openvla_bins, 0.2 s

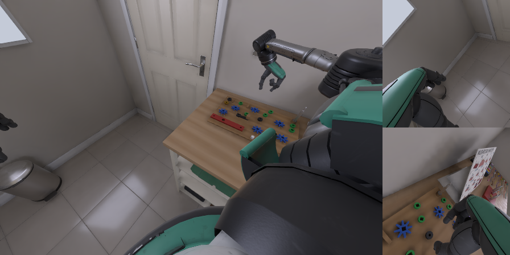R 385 -198 644, -4 68 74, 96 23 -16, 24, tips 15 17 125, 15 69 126, 6 43 74, -10 41 66, -21 39 59. L -440 28 300, -2 68 74, 60 60 -53, 96, tips 15 12 123, 21 -106 124, 4 -106 125, -13 -107 122, -28 -104 102. Base. Head -37 46. Camera 528, 2 -68 -74

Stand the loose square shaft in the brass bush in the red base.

162 137 124 128 131 129 48 128 127 127 128 126 127 128 128 128 128 128 128 128 128 128 128 128 128 128 128 128 255 128 128 128 128 128 128 128 128 128 128 128 128 128 128 128 128 128 128 128 128
